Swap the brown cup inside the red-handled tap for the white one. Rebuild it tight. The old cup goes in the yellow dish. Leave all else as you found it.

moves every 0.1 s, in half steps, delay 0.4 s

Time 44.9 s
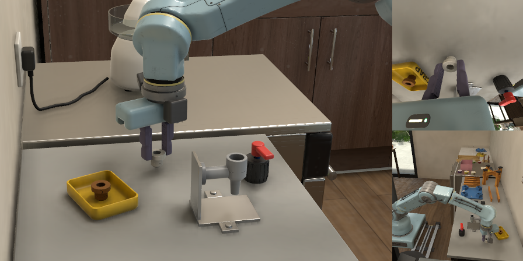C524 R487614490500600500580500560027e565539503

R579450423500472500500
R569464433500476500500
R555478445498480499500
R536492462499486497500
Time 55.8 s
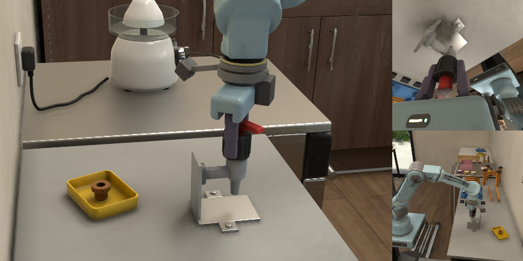C524 R515599463500600500532500595037e584520495

hold
hold
R503500499500524500500
R505500497500550500500
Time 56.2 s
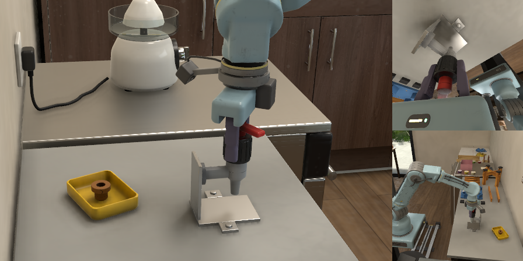C524 R515600463500600500532500595037e584520495

R508500494500576500500
R510500491500596500500
R508500488501606498500
R507500485501606498500
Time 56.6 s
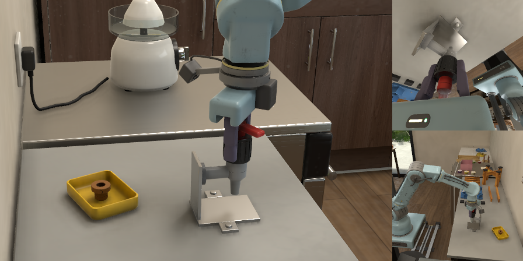C524 R516600462500600500549500587037e585519493

R503500484501608498500
R501500484501608498500
R497500484501608498500
R495500484499608497500
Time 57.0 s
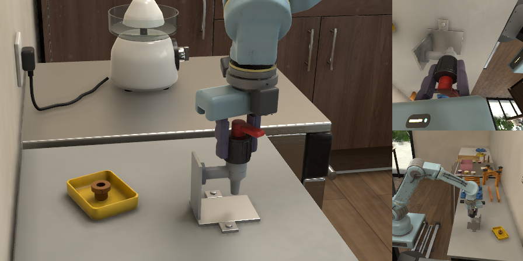C524 R518600460500600500595500531037e588517487

R490500486499606497500
R487500487499604497500
R485500489499606497500
R484500492499610497500
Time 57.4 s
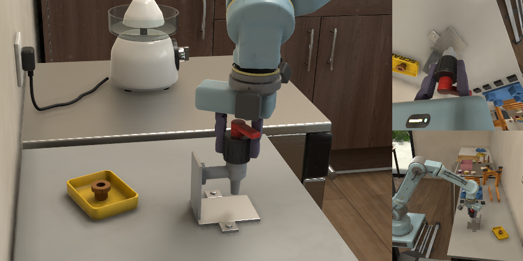C524 R518600457499600500593501462037e589516482

R482500496498610499500
R481500500498612499500
R480500502498612499500
R481500506498612499500
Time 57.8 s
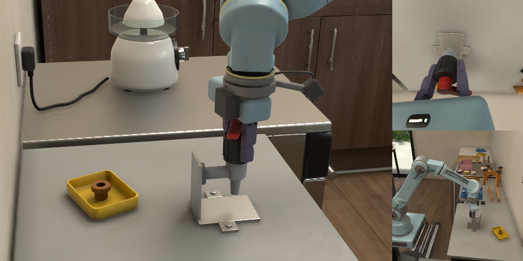C524 R516600454500600501537501407037e588517476

R484500511498612499500
R485500514498610499500
R489500515498610499500
R492500516498610499500
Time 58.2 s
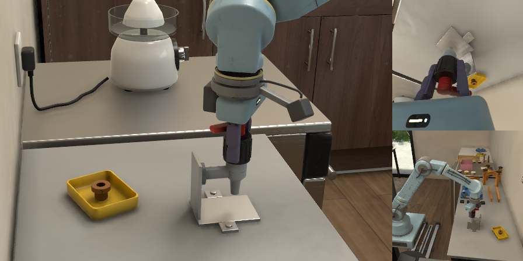C524 R512600454500600501456501410037e587519470

R496500518498610499500
R500500519498612499500
R502500518498610499500
R507500517498610499500
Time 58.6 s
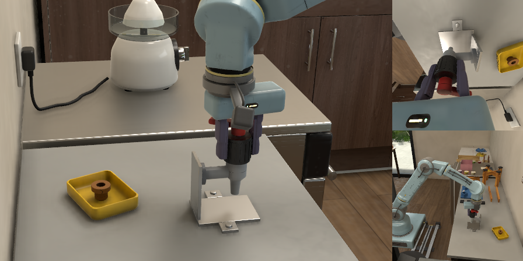C524 R509600457500600501402500482037e586521464

R509500516500612500500
R513500513500612500500e511500479
R516500510498612499500
R516500508498612499500
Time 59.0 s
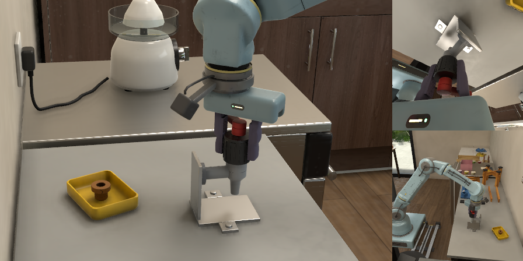C524 R510600461500600500415500553037e586522460

R516500503498598499500
R510500501498574499500
R506500500498548499500e505508474
R502500501498522499500
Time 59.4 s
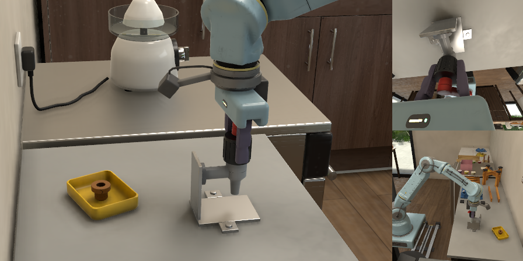C524 R513600463500600500494500600037e590522452

hold
hold
R499500502500498500513
hold
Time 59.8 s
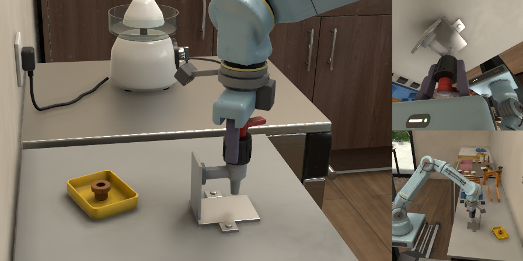C524 R515600463500600500531500595037e591523448

R500500500498500499500
hold
R500500500500496500500
R498500506500476500500
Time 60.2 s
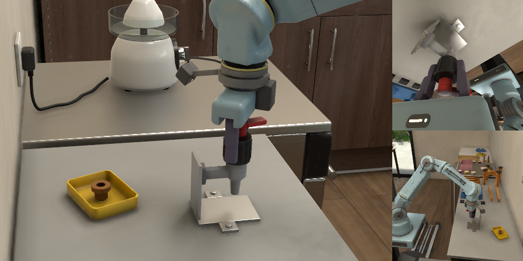C524 R515600463500600501532499595047e591524447

R494500511500452500500
R487498508500422500500
R481498500499400502500
R479500493499390502500
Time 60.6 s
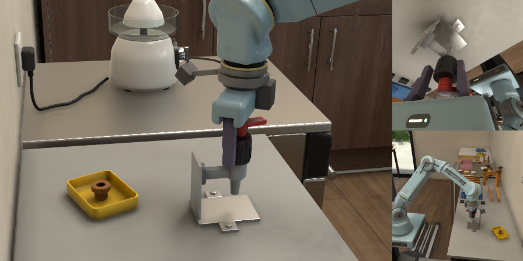C524 R515600463500600500529500596050e591524447

R480500489500388500500
R482500485500390500500
R485500482500390500500
R490500480500390500500
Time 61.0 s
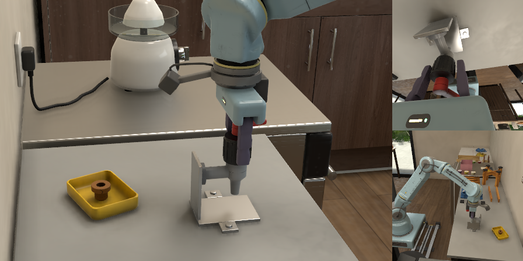C524 R512600464500600500468500595050e589522453

R494500479500388500500
R499500478499390502500
R503500478499388502500
R509500480500390500500
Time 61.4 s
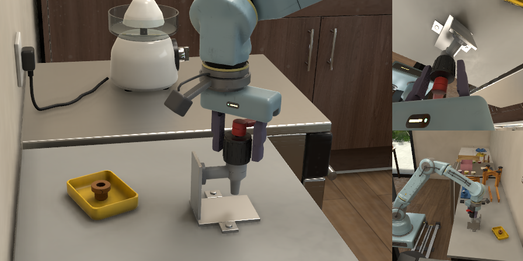C524 R508600461500600500408500539050e586522460

R513500481500390500500
R517500482500390500500
R519500487500392500500
R522500493500390500500
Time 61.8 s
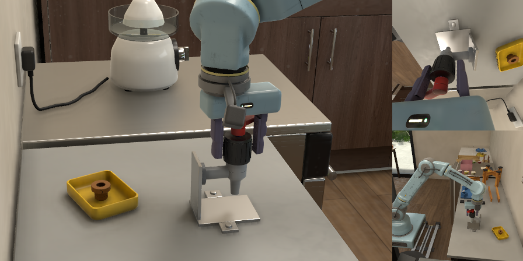C524 R508600456500600500409500458050e585522464

R522500497499390502500
R523500501499390502500
R521498505500390500500
R520500509500392500500
